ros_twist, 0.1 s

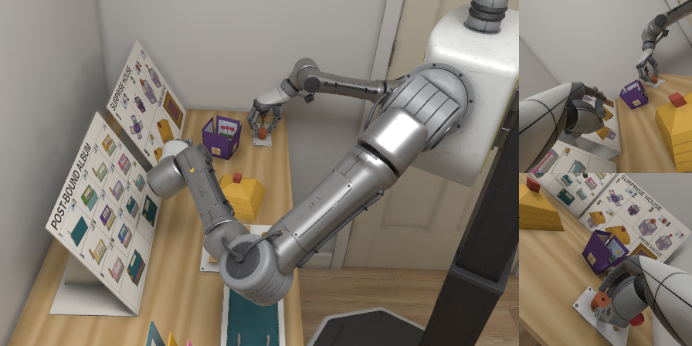R 627 -213 43, 8 7 -99, 74 67 10, 26, tips 15 29 134, 26 71 135, 6 71 135, -11 43 70. L 633 194 133, 28 -42 -86, -48 72 -51, 0, tips 27 -85 102, 31 -119 131, 5 -43 70, -11 -41 64. Base. Camera -61 1054 975, 38 -70 -61, -85 -52 6

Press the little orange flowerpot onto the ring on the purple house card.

right_twist: {linear: {x: 0.002, y: -0.004, z: 0.013}, angular: {x: 0.00, y: 0.00, z: 0.00}}
right_gripper: {position: 0.010}
right_thumb: {thumb_x: 0.000, thumb_y: 0.000, thumb_z: 0.000}
right_index: {index_x: -0.004, index_y: -0.015, index_z: -0.002}
right_middle: {middle_x: 0.002, middle_y: -0.013, middle_z: -0.001}
right_ring: {ring_x: 0.000, ring_y: 0.000, ring_z: -0.016}
left_twist: {linear: {x: 0.000, y: 0.000, z: 0.000}, angular: {x: 0.00, y: 0.00, z: 0.00}}
left_gripper: {position: 0.000}
left_thumb: {thumb_x: 0.000, thumb_y: 0.000, thumb_z: 0.000}
left_index: {index_x: 0.000, index_y: 0.000, index_z: 0.000}
left_middle: {middle_x: 0.000, middle_y: 0.000, middle_z: 0.000}
left_ring: {ring_x: 0.000, ring_y: 0.000, ring_z: 0.000}
cmd_vel: {linear: {x: 0.000, y: 0.000}, angular: {z: 0.00}}
